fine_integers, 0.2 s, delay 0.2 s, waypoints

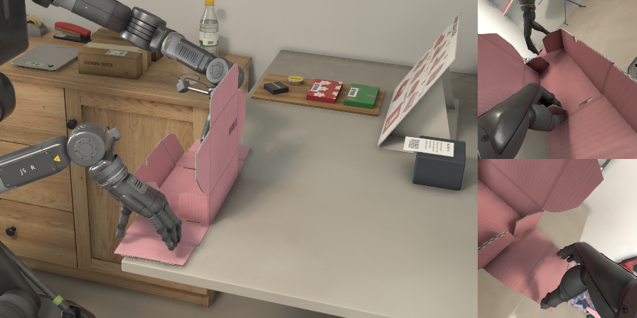R 509 -225 873, 0 1 -100, 99 13 0, 95, tips 15 -8 124, 21 101 126, 4 102 125, -13 101 122, -28 101 104. L 536 116 857, 9 0 -100, -7 100 -1, 0, tips 15 -40 124, 21 -53 124, 4 -52 125, -13 -52 121, -25 -51 109. Base. Camera 997 -1363 1680, -23 86 -46, 96 28 4
50946,-22505,87342,-20631,-23631,-147,9458,1481,-826,12414,2099,10095,12574,400,10170,12540,-1269,10079,12190,-2805,10079,10399,53638,11603,85726,-1123,30464,-127,0,1536,-4034,12438,2117,-5308,12425,429,-5246,12538,-1270,-5224,12084,-2451,-5090,10934,0,0,0

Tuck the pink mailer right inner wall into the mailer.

45186,-24187,86342,-19702,-25218,-1651,9600,1488,-1205,12323,2092,10516,12438,404,10682,12523,-1269,10679,12190,-2796,10429,10256,53450,11979,83735,-1252,30722,-41,0,1716,-5735,11806,2082,-4653,12266,409,-4735,12370,-1254,-5118,12043,-2798,-5014,10924,88,13,1
